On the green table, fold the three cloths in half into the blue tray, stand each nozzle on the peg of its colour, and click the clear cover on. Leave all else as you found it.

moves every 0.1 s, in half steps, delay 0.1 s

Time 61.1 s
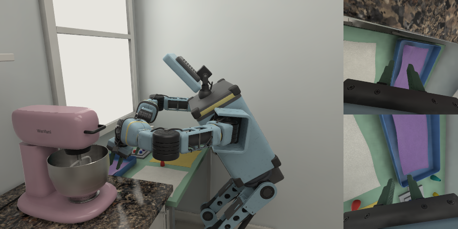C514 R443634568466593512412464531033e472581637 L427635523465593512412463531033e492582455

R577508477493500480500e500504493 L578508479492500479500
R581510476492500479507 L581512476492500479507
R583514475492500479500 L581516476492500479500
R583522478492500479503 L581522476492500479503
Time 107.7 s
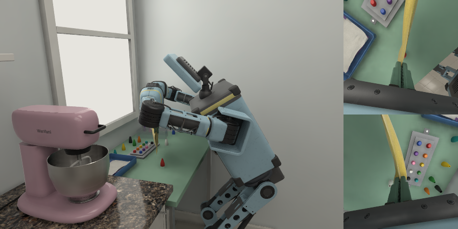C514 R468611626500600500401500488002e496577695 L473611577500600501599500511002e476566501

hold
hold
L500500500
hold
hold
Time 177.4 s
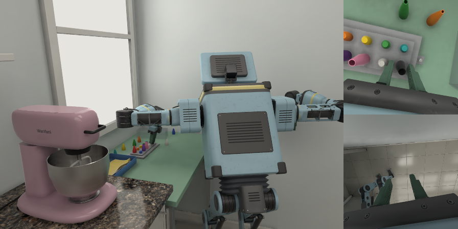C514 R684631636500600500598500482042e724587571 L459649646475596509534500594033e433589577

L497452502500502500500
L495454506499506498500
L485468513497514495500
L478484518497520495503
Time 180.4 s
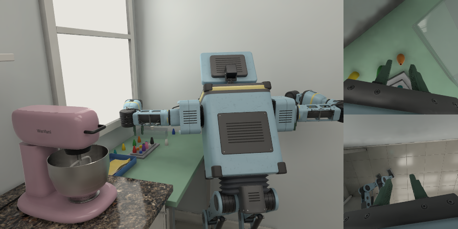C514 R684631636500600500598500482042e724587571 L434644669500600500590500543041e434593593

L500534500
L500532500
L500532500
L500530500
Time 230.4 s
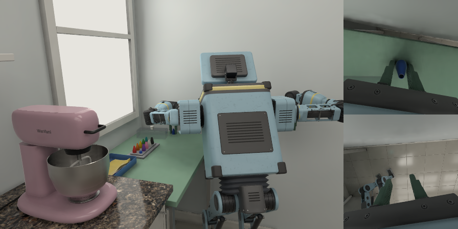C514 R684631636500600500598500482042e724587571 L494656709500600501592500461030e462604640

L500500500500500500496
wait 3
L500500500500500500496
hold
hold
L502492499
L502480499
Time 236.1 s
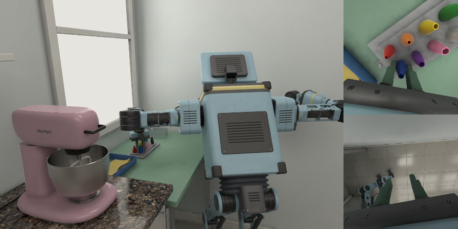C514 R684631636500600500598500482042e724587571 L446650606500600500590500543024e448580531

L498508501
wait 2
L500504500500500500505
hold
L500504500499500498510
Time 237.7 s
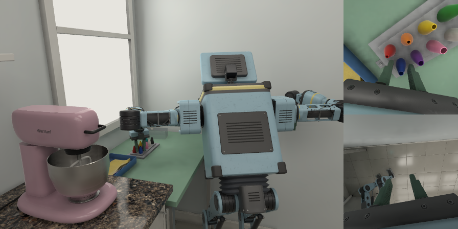C514 R684631636500600500598500482042e724587571 L446648606500600500591500542034e448580531

L502452516500504500503
L503464535500508500500
L507476554500512500500
L509484572498518501500e457516577
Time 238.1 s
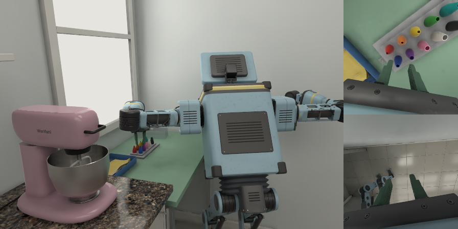C514 R684631636500600500598500482042e724587571 L446637610500600500592500540037e446579534

L512486585500520500504e456522593
L513486594500522500500
L514486598500524500500
L514488598501524502500
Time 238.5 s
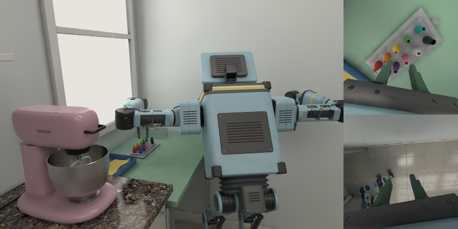C514 R684631636500600500598500482042e724587571 L448634628500600500597500526041e437583553

L514488598501522502504
L514488598501522502500
L512490600500522500500
L509494599500520500500
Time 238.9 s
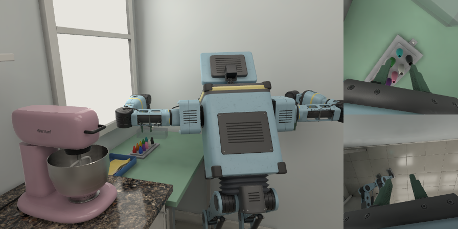C514 R684631636500600500598500482042e724587571 L451631650500600500600500508045e433588577

L509496599503518500500e512514597
L508498600503518500500
L506498599501518502500
L506502591501516502500
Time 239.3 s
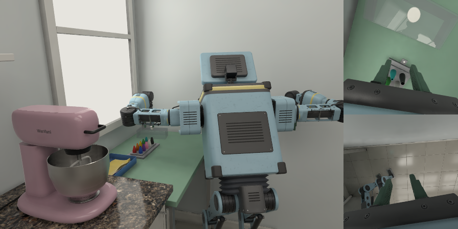C514 R684631636500600500598500482042e724587571 L453630669500600500600500495045e436592600

L506500584501514502500
L504500568501512502500
L502500555501510502500
L501500539
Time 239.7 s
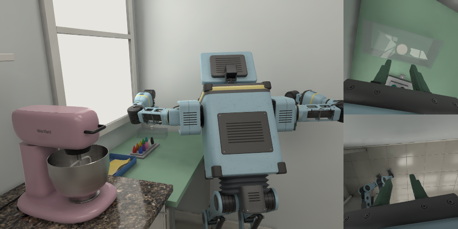C514 R684631636500600500598500482042e724587571 L455630690500600499598499482045e443594617

L500500524503502500500
L500500510503502500500
hold
hold
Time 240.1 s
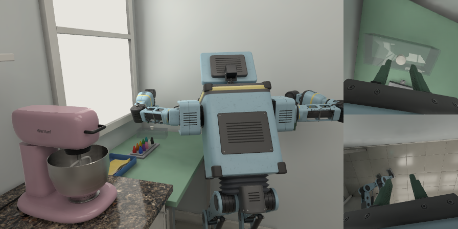C514 R684631636500600500598500482042e724587571 L455630696500600500598500480045e446594622

hold
L498508501
L498518501
L501526502500498500500
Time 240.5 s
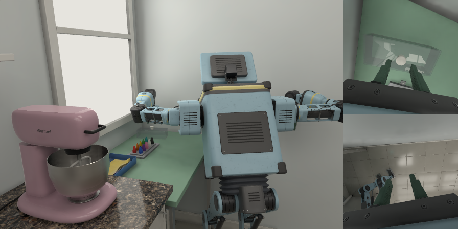C514 R684631636500600500598500482042e724587571 L455632696500600500598500479045e446594622

L501528502
L501526502e499502498
L500524500
L500520500
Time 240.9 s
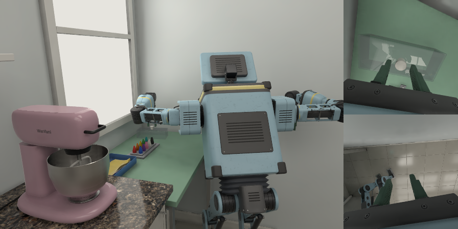C514 R684631636500600500598500482042e724587571 L455637697500600500598500480045e446595622

L500520500
L500518500
L500516500
hold
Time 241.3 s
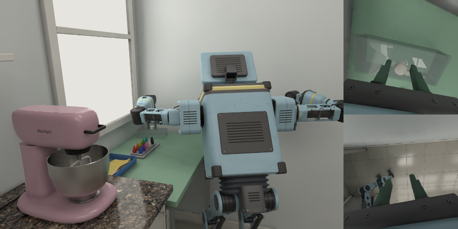C514 R684631636500600500598500482042e724587571 L455641697500600500598500480045e446597621

hold
L500500500
hold
L500500500500500500460
L500500500500500500460
L500500500500500500460
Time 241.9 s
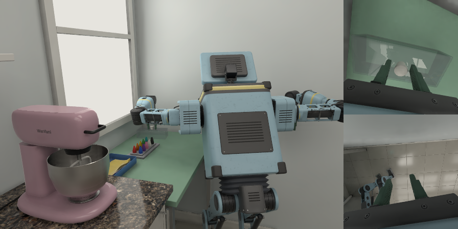C514 R684631636500600500598500482042e724587571 L455642697500600501598500480041e446597621

hold
hold
hold
L500494500
L500486500
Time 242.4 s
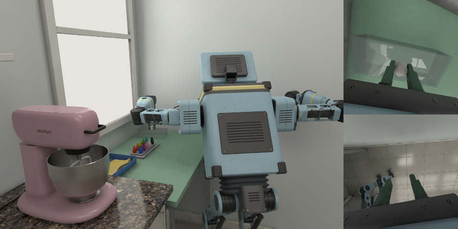C514 R684631636500600500598500482042e724587571 L455642696500600500598500480027e446597621

L502474499
L502464499
L502454499
L500450497
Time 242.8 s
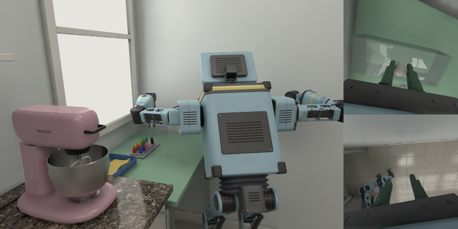C514 R684631636500600500598500482042e724587571 L455637696500600501598500480027e446596621

L500450497
L500452497500498500500
L501456487500492500500
L498464477500488500500
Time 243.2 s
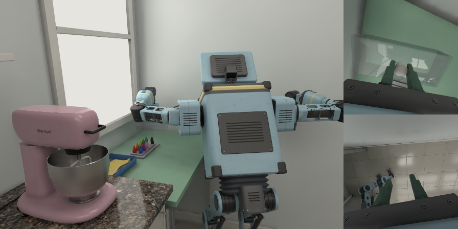C514 R684631636500600500598500482042e724587571 L455627696500600501598500481027e446592622

L496478471500484500500
L497490468497480500500
L495498462497476500500e482496464
L494500457500474500500
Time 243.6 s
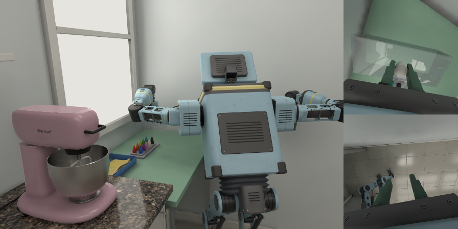C514 R684631636500600500598500482042e724587571 L455622689500600500600500495027e443591618

L494500453500472500500
L495500452499472498500
L495498455500474500500
L495500455500474500500
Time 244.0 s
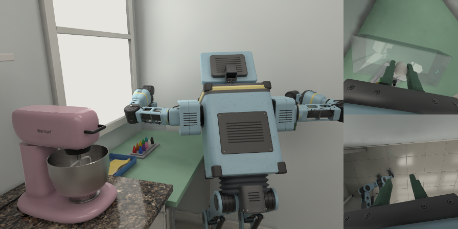C514 R684631636500600500598500482042e724587571 L454622679500600500599500517027e439591609

L495500455499474498500
L493498456499474498500
L494498457500472500500
L495500455500472500500
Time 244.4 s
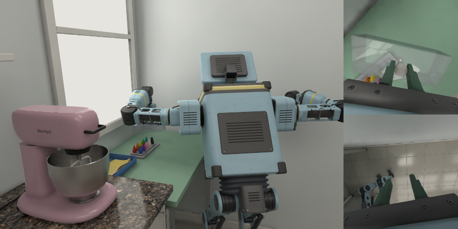C514 R684631636500600500598500482042e724587571 L452622670500600500594500534027e436590599

L495500455500474500500
L495498455500474500500
L494498453499472498500
L494500453499472498500
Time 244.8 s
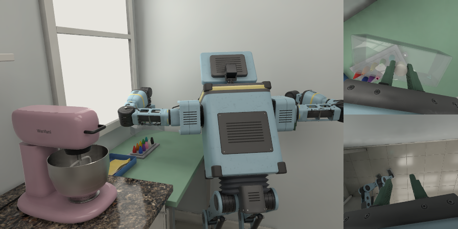C514 R684631636500600500598500482042e724587571 L451622659499600501583500555027e434589589

L495500455500472500500
L495498455500472500500
L495498455499472498500
L494500453499472498500
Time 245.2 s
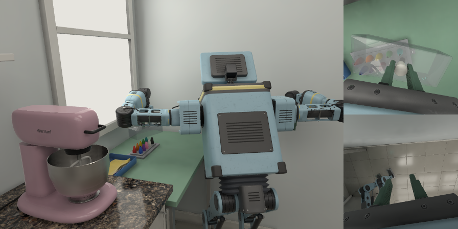C514 R684631636500600500598500482042e724587571 L450622648500600501569500572027e433587578

L494500453500474500500
L493498456500474500500e505496455
L494498457498474501500e505502455
L495498459498476501500
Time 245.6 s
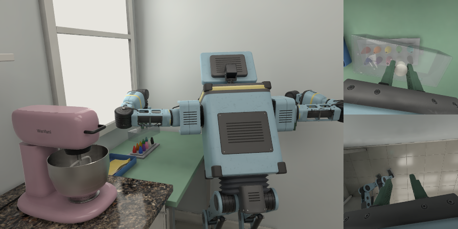C514 R684631636500600500598500482042e724587571 L448622638500600500553500585027e434585567

L496500463499478498500
L495500469499482498500
L497498475500486500500
L498498480500488500500
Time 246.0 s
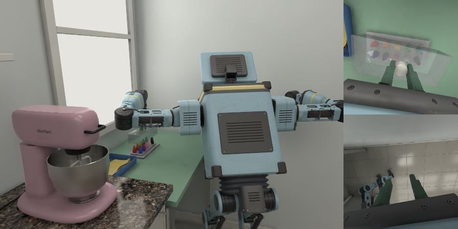C514 R684631636500600500598500482042e724587571 L447622631500600500539500592027e435585558

L497500485500490500500
L499500491500494500500
L499498496
hold
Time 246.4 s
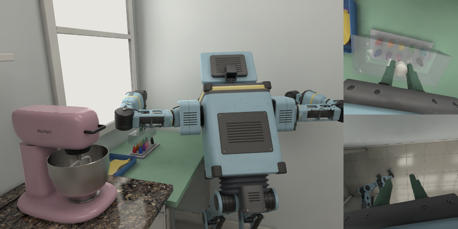C514 R684631636500600500598500482042e724587571 L447622628500600500533500594027e436584554

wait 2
L500506500
L502512499
L502520499
L500526500
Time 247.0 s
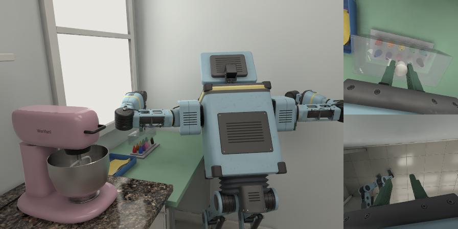C514 R684631636500600500598500482042e724587571 L447623628500600500533500594027e436584554

L500534500
L500536497
L500532497
L500526500
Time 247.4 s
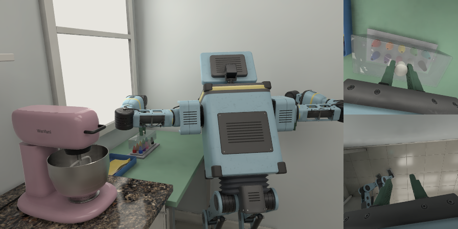C514 R684631636500600500598500482042e724587571 L447630628500600500533500594027e437583552

L500520500e500506500
L500514500
hold
hold
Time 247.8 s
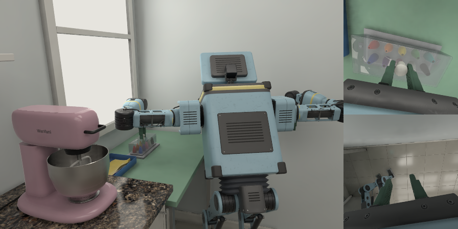C514 R684631636500600500598500482042e724587571 L447636628500600500533500594027e437584552

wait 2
L502502499
L502506499
L502508499
L501510502
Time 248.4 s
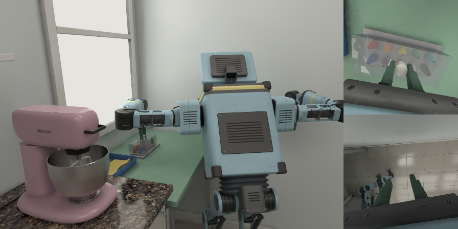C514 R684631636500600500598500482042e724587571 L447636627500600500533500594027e437584552

L501510502
L500508500
L499506498
L499506498
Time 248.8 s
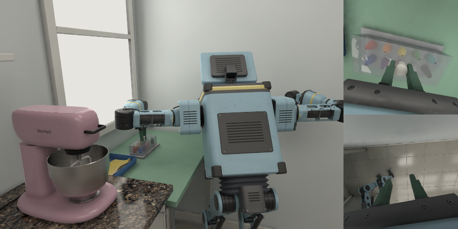C514 R684631636500600500598500482042e724587571 L447639628500600500533500594027e437584552

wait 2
L500510500
L500514500
L500516500
L500520500
L498522501
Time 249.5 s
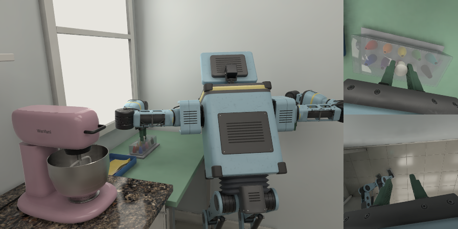C514 R684631636500600500598500482042e724587571 L447639628499600500533500594027e437583552

L497524500
hold
hold
L497520500
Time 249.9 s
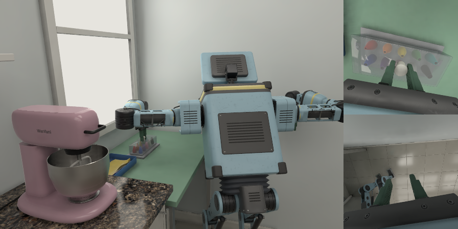C514 R684631636499600500598501482042e724587571 L448639628499600500533500594027e437583552

L497516500
L497512500
L497508500
L497504500
L497500500
L497498500
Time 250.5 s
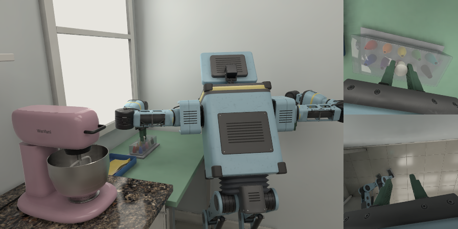C514 R684631636500600500598500482042e724587571 L448639628499600500533500594027e437583552

L497494500
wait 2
L497494500500500500525
hold
L500498500
